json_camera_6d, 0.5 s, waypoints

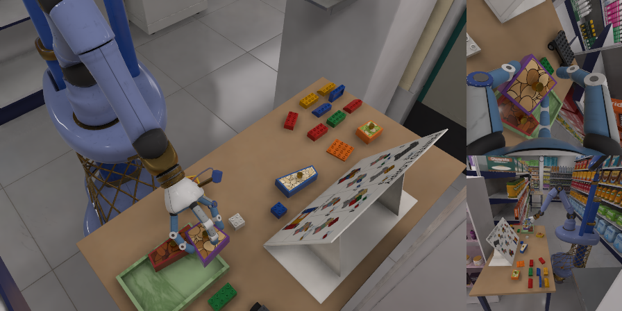R -56 186 820, 49 86 15, -45 40 -80, 69, tips 0 -50 146, 27 15 144, -40 24 147. Base. Camera 873, 0 -62 -78
{"arm": {"position": [-0.056, 0.186, 0.820], "rotation": [0.744, -0.322, -0.586, -0.453, 0.402, -0.796], "gripper": 0.069, "thumb": [0.000, -0.050, 0.146], "index": [0.027, 0.015, 0.144], "middle": [-0.040, 0.024, 0.147]}, "base": [0.000, 0.000, 0.000]}

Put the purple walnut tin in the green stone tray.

{"arm": {"position": [-0.076, 0.224, 0.805], "rotation": [0.728, -0.252, -0.638, -0.546, 0.349, -0.762], "gripper": 0.054, "thumb": [0.000, -0.039, 0.146], "index": [0.026, 0.015, 0.144], "middle": [-0.030, 0.010, 0.144]}, "base": [0.000, 0.000, 0.000]}
